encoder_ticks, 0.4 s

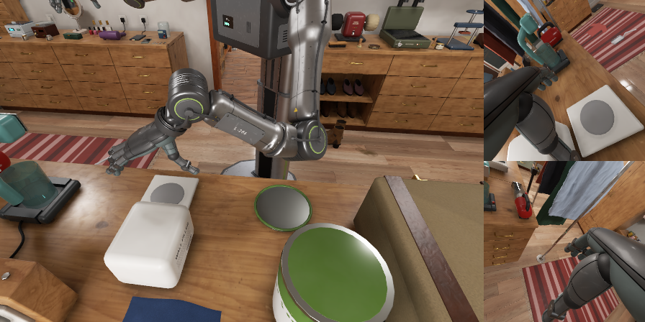R joints 41 71 119 72 -103 39, 568 -452 409, 0 0 -100, 100 0 0, 114, tips 18 -13 147, 25 124 148, 5 125 149, -15 125 145, -33 123 122. L joints 28 35 105 58 -93 -20, 637 320 149, 1 -1 -100, -70 71 -2, 114, tips 18 38 131, 25 -148 131, 4 -149 132, -15 -146 130, -35 -144 105. Torso joints 833. Camera 735 789 556, -46 -59 -66, -79 62 -1
2510,2860,3406,2862,880,2490,114,18,-13,147,25,124,148,5,125,149,-15,125,145,-33,123,122,2366,2442,3243,2707,995,1826,114,18,38,131,25,-148,131,4,-149,132,-15,-146,130,-35,-144,105,833

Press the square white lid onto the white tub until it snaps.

2510,2860,3406,2861,880,2490,114,18,-13,147,25,124,148,5,125,149,-15,125,145,-33,123,122,2291,2336,3231,2598,1036,1751,114,18,37,130,25,-149,131,4,-150,131,-15,-151,126,-36,-146,103,833
